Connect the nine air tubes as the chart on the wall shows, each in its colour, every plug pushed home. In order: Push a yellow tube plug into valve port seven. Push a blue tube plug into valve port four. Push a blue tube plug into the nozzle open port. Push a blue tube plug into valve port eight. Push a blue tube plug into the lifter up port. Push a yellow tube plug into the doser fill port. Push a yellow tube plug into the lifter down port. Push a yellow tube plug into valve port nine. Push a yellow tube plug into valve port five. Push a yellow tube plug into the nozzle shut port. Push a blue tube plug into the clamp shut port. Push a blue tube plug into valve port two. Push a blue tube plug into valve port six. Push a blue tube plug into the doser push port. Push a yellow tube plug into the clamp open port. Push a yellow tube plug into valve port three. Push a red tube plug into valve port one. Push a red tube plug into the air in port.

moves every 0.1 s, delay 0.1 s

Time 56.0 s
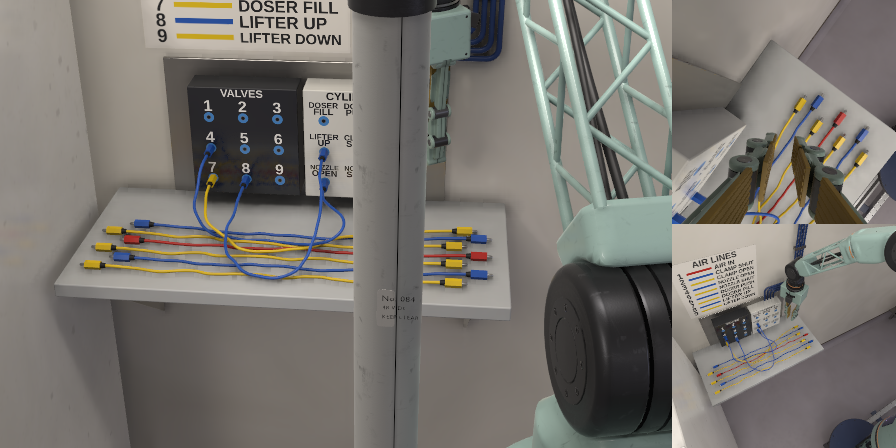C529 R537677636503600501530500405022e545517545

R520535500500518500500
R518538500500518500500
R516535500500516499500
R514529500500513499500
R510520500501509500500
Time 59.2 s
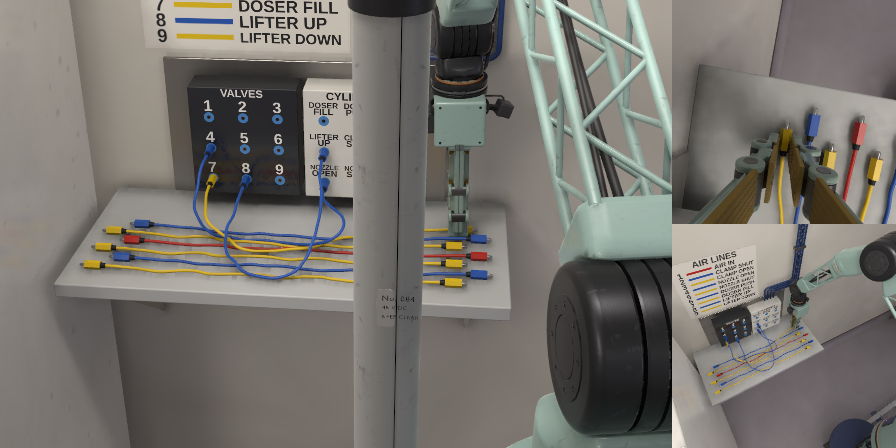C529 R547710637504600500493500400013e550536560

R499481498500498500500
R495467496500494500500
R490461497499489500500
R487460498498485499500
R486464498498482499500
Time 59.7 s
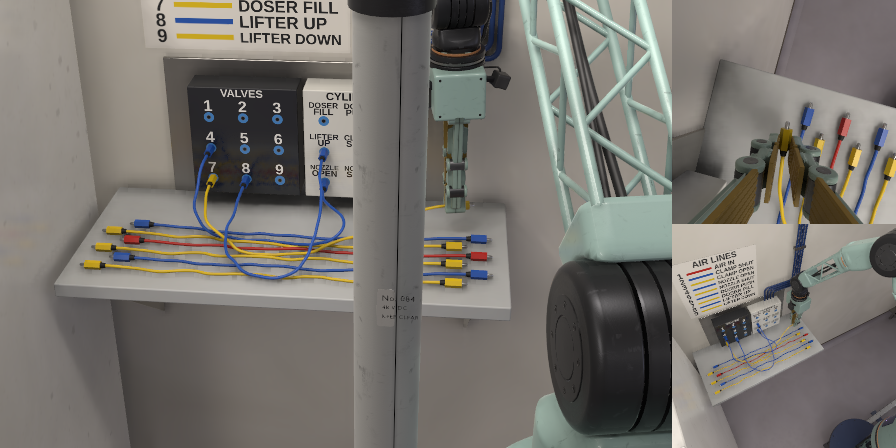C529 R544693636504600501508501400013e548525552

R486466498499481499500
R487466499500482500500
R487465499499482500500
R486466499499482500500
R484469499499482500500
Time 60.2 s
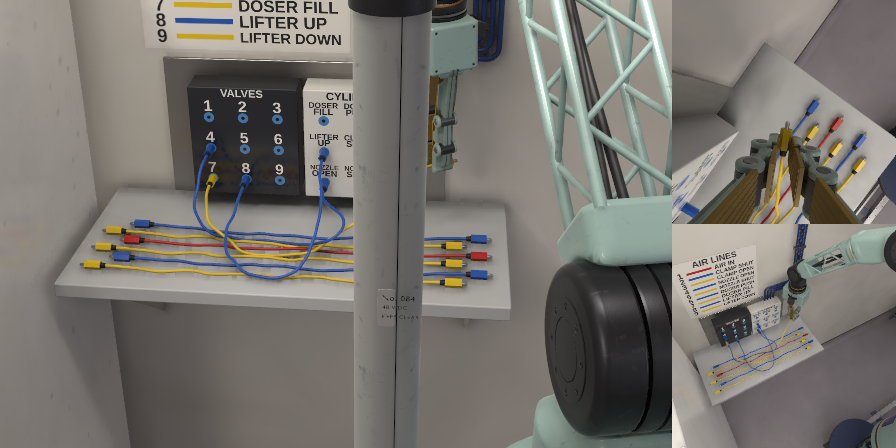C529 R536674635504600503542500409013e544514543

R481474500499481500500
R476482502499481500500
R470489504500482500500
R466494504500482500500
R463498505500482500500
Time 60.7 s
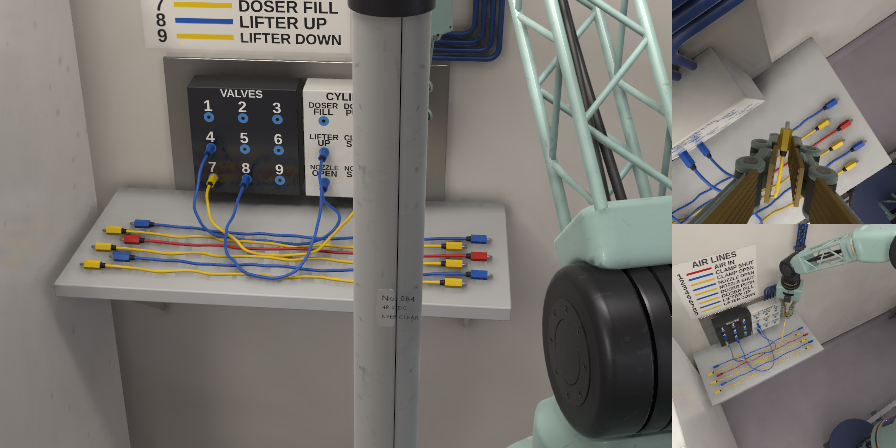C529 R522665637504600503572499430013e537512539

R462500506500482501500
R461501506500482501500
R462501506501482501500
R462501505501482501500
R463500506501482501500
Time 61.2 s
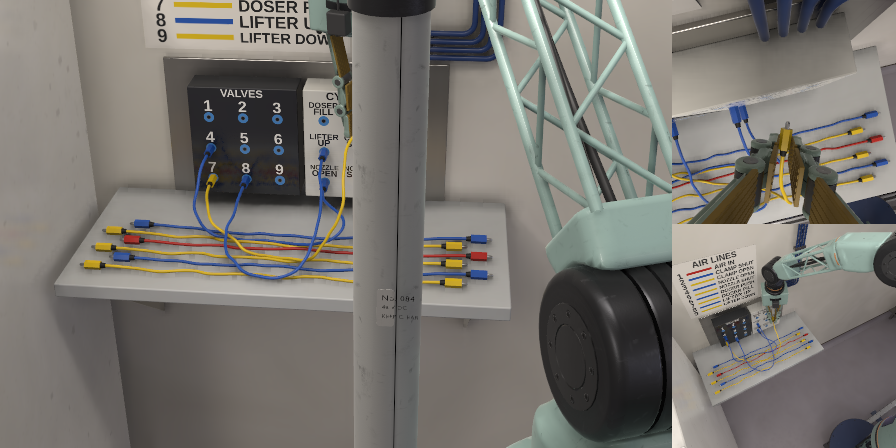C529 R503665640503600504590499456013e528516541

R465501506500482501500
R474504509500484501500
R485506512501487502500
R495507512501491502500
R500506509500494502500
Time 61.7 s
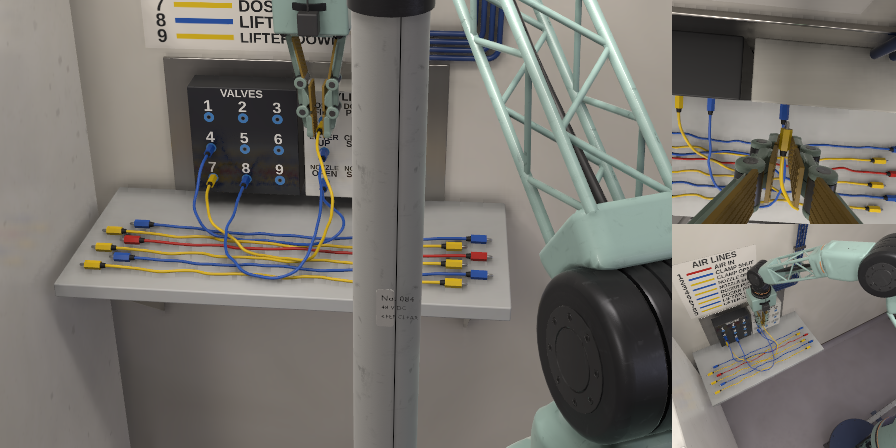C529 R489667646502600505599499486013e520523545

R501504505500497501500
hold
R500500500501500500500
hold
R500499501
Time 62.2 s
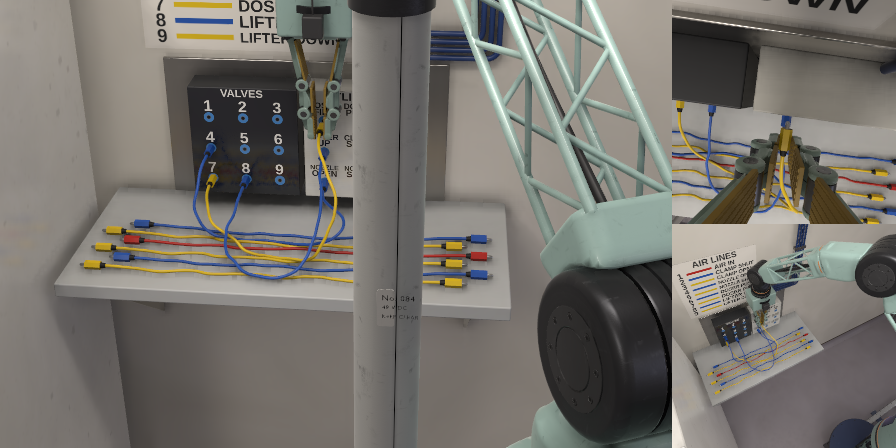C529 R489668647500600505599500489013e520524545

R500499504
R501500507
R501501508
R501501507
R500500507501500500500
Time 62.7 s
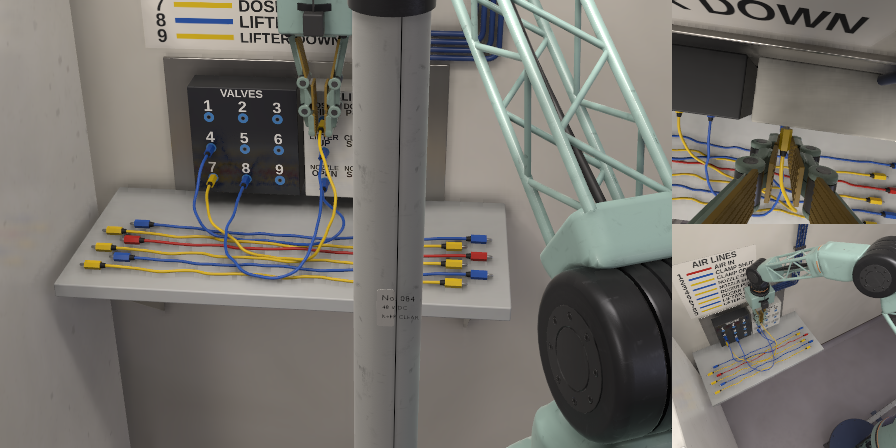C529 R489668650500600504599500489013e520526547

R501500508
R501500509
R501500510
hold
hold
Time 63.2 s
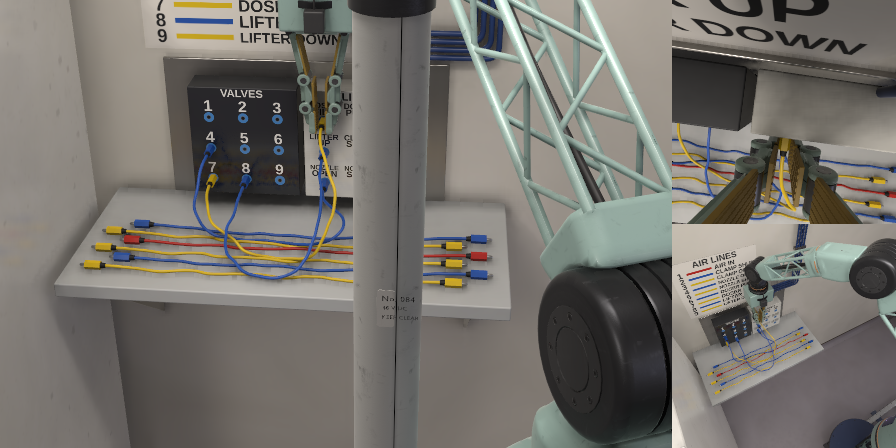C529 R490668652501600503599500489013e520529549

R500501503
R500500501502500500514
R500500501501500500509
hold
hold
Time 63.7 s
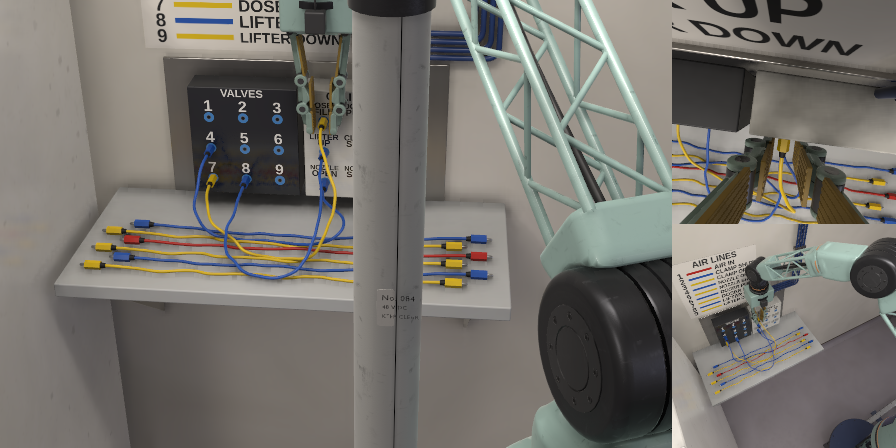C529 R490668652500600505599500489023e521528549

hold
hold
hold
R500491497
R500481494500501500500
R505474489500505500500
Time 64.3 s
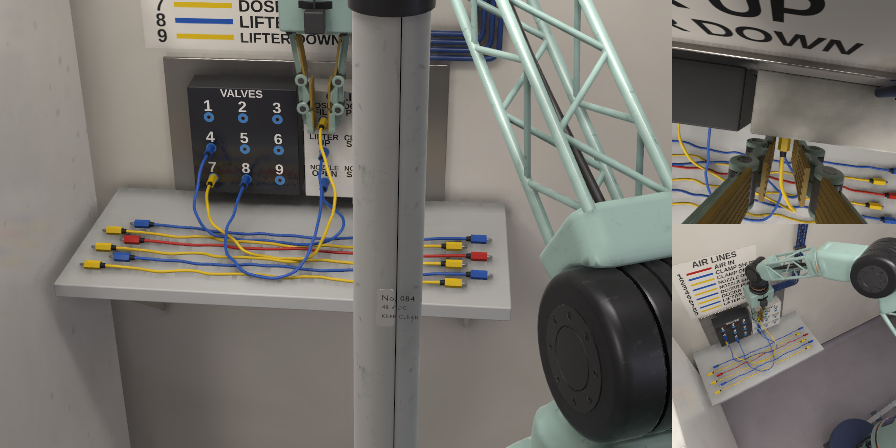C529 R490667652500600505599500489022e521527548

R512477486500510500500
R518486486500514500500
R522495486499517500500
R523501488499518499500
R524501488499518499500
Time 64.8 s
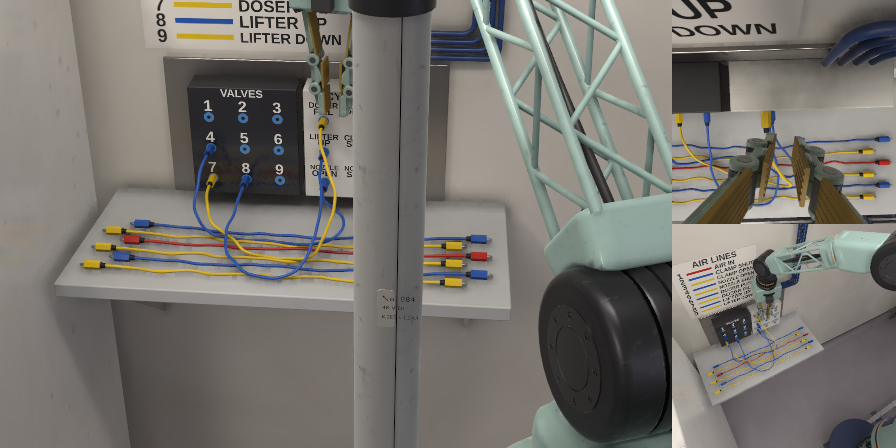C529 R498658644501600506594501465022e526515540

R523499487499518499500
R524500487499518499500
R523500488500518499500
R523499487500518499500
R524500487499518500500
